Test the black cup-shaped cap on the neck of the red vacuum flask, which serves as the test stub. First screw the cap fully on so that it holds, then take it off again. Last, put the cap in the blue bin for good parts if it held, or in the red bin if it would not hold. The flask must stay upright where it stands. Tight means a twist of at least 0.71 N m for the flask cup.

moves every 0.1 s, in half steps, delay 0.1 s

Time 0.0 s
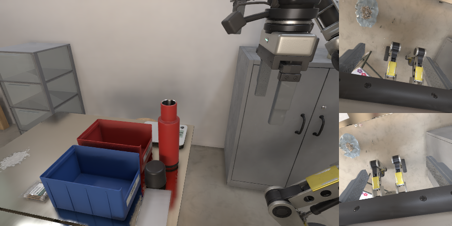C527 R553515420500600500519500598110e617475450 L546539335500600500520500598110e573497269

hold
L494512507501500502500
L485532515502502504500
L472552527502504510500
L462566538506504519495
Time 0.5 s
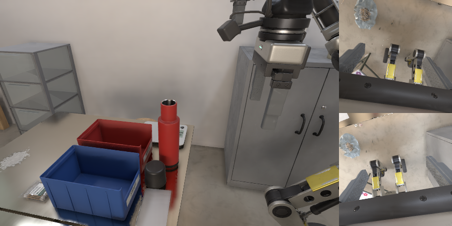C527 R553515420500600500520500598110e617475450 L543546338496600501521499598110e571499270

L455572543510506528500
L453574543511508532492e484520509
L452574546512510534500
L452572546511510537494
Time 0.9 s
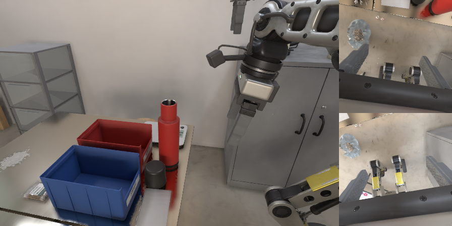C527 R553515421500600500520500598110e617475450 L533562347475596509527498596097e567504273

L450572547511508537500
L448572546513508536500
L448572546513510536500
L447570544513510536500
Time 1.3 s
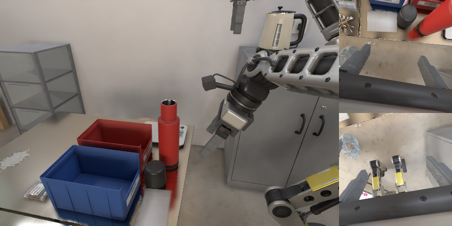C527 R553515421500600500520500598110e617475450 L523576356454587518533498594091e563509277

L445570545513508536500e475554532
L444572543512508534500e476560536
L443574541510508528500e479568537
L444574537507506521500e482572540
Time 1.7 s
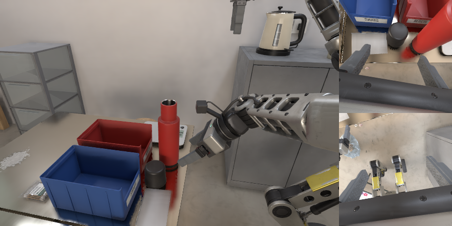C527 R553515421500600500520500598110e617475450 L510593367435570529540499592091e556525286

L451566529e487560540
L461554521502500506500e493542535
L475534513
hold
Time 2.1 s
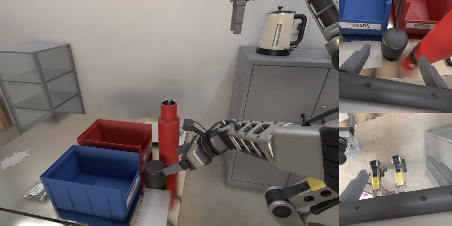C527 R553515421500600500520500598110e617476450 L502605372432566531541500591091e554534293

L496500500
hold
hold
hold
R485520500501498502500e485514511 L485514506
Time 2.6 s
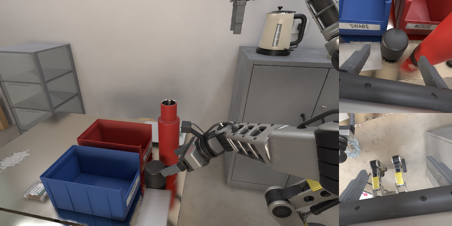C527 R553515421500600500520500598110e617475450 L501605372431566531541500591091e554535293

R469540498500496506500e474524515 L470530512500498500500
R452558499501490513500 L458544518500496500500
R446564496503484523500 L452546520500496500500
R446560496503480529500 L454542519
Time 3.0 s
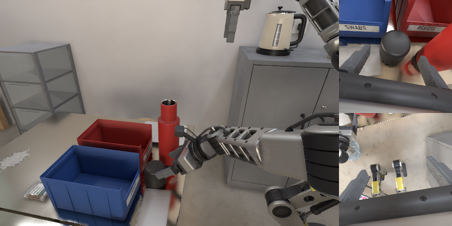C527 R546524420493600501514500599110e613481453 L494612374431566529539500592091e554541301

R451552497502478530500 L464534517
R455546497502478532500 L473524513
R457544496501478532500 L482518508500500500460
R458544494498478531500 L491510504500500500460
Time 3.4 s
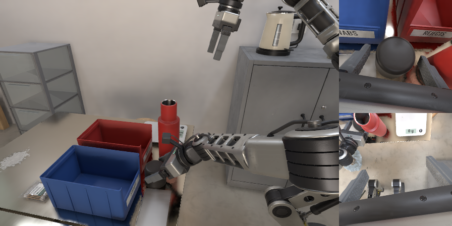C527 R535535419471596500498500600110e613485458 L487619378431566529539500592091e554546308

R458544494495478530500 L496504502500500500460
R459544495495478530500 L498502501500500500490
R461544495495480530500 L500498500500500500490
R464546491493478531500 L500480500500500500490
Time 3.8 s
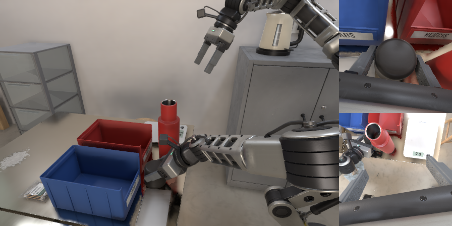C527 R527544418453588492483500599110e612490463 L486620378431566529539500592071e555547308

R466546491492478532500e498556538 L499456498e494464492
R469546493491478530500e496560536 L503428497e490444482
R471546493488478529500 L505410496e494432476
R472546490488478529500 L506398493
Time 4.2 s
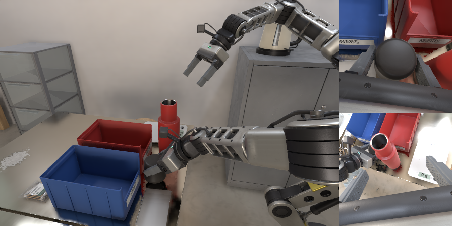C527 R519555416435572476465500594110e612504472 L487609378431566529539500592071e553536304

R476550490488478529500 L508394492500498500500
R478550490486478528500 L507394491500492500500e505432481
R481548491484480528500 L507394491500484500500e508432492
R482548492483480527500 L507398491500476500500e509440505
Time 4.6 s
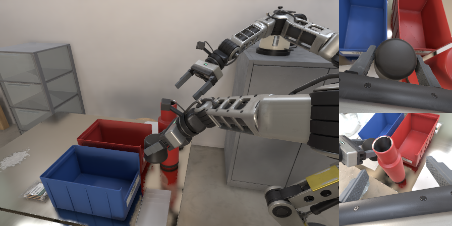C527 R513566414427554458450500587110e610516476 L488586376429566526535500594071e554521300

R485548491482478525500 L504402490500468500500e510446518
R486548488483478527500e479550496 L505404491500462500500e511448532
R491552489480478526500e483582501 L507406497500462500500
R494568492481480521500 L512412512500462500500
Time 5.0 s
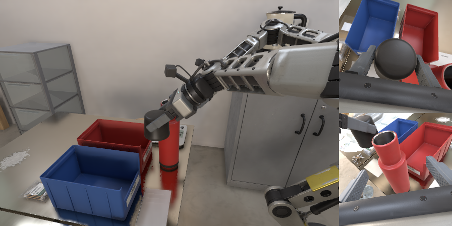C527 R510575411427536443438499579110e607522474 L489567374426566511515500599071e556513303

R495574487482482518500e478588483 L514422529500462500500
R494568490486488514500 L517448556498462501500
R496558495494494507500 L519476577498464501500
R497532497 L520500583500468500500
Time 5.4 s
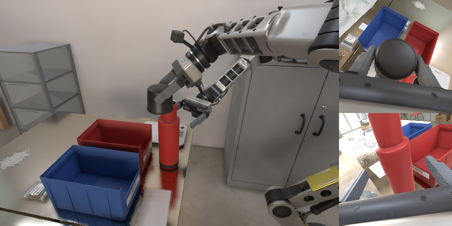C527 R509590410431518430429500570110e602540472 L492551380426566490487500599071e559506319

L518510579501474502500
L517518562501486502500
L515520541501494502500
L506512519
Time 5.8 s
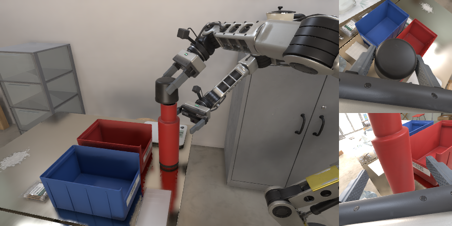C527 R509594409432517429428500569110e601543470 L497553398429566476468500595071e569516347

R500500500
R499500498498500501500
hold
R500500500500500500500
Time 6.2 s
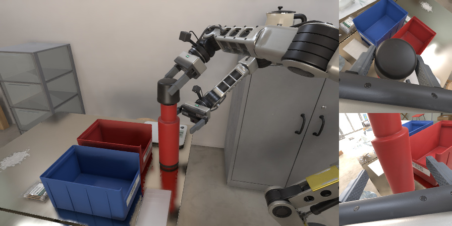C527 R509594409432517429428500569110e601543470 L498554399429566475467500594071e569517348

L500500500
L501504502
L501508502
L501510502
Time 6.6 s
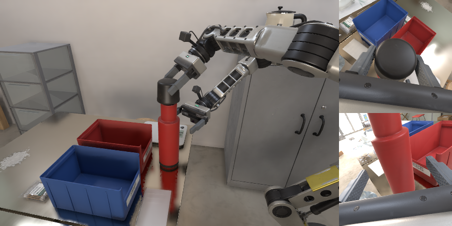C527 R509594409432517429428500569110e601543470 L498555399429566475467500594071e569517348

L500510500
L500512500
L500510500
hold
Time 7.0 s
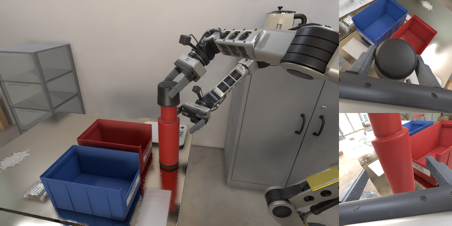C527 R509594409432517429428500569110e601543470 L498558400429566475467500594071e569518348

hold
hold
R488502488 L500512500
R477506475500500500491 L500524500
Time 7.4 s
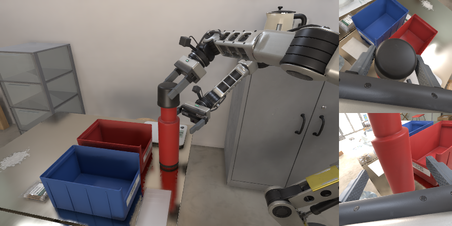C527 R508594408432517429428500569110e600543469 L498559400429566475467500594071e569519348

R466510465 L500532500
R462512462500500500492 L500536500e501510502
R465510463 L499536498
R472506470 L500530500
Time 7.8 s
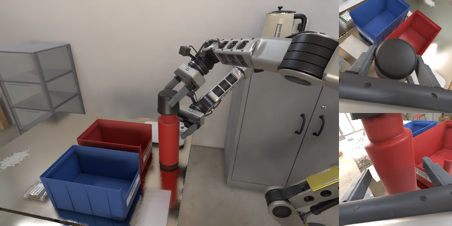C527 R500597400432517429428500569097e593547461 L498566400429566476467500594071e568522349

R477504477 L500524500
R484506483500500500460 L500518500
R492504490500500500460
R497502497500502500460
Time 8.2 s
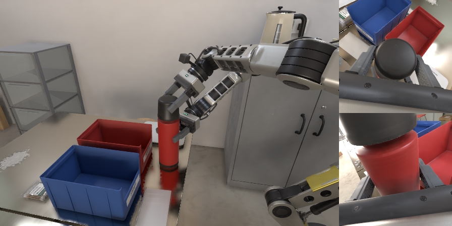C527 R497597397432517429428499569073e591548457 L498570399429566476467499594071e568523348

R497502499499502498490
R497502499499500498490 L503504501497502499500
R499502498500500500490 L501504502497512499500
L502504504497524499500
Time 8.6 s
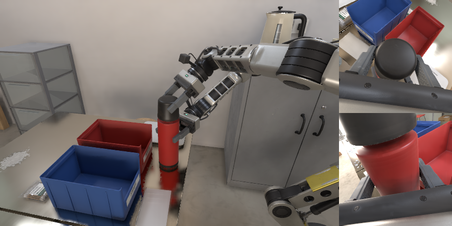C527 R497597397431517429428499570074e591548457 L498570400428566478470499595071e567522347

L500504504497536499500
L500504506497544499500
L500504506497548499500
L502504506497550499500e477480434
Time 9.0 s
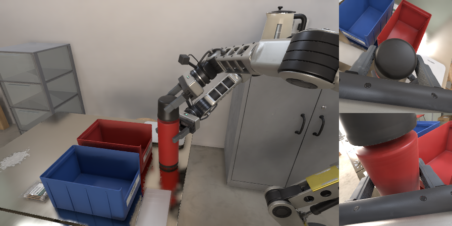C527 R497597397431517430428499570074e591548458 L497570400425566500499499600071e560518333

L502504506497552499500
L502504506497552499500
L502506506497552499500e487494443
L505506507496552500500
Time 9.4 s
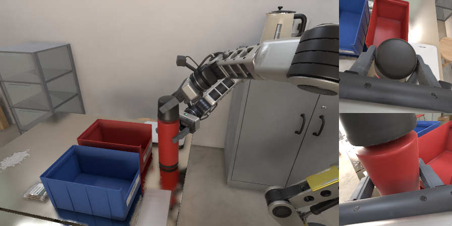C527 R497597397431517430428499570074e591548457 L498570401430566528537499593071e557515319

L505506507497552499500
L504506505497552499500
L506508504496552500500
L506508504496552500500
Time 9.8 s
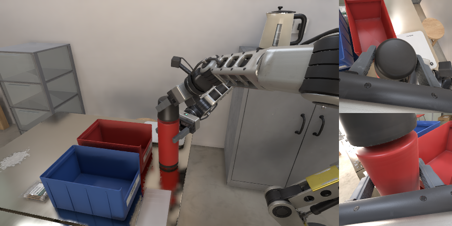C527 R497597397431517429428499570074e591548457 L498569402446565552569499573071e555517308

L506508504496550500500
L506508504496550500500
L506506504496550502500
L506506504498552501500
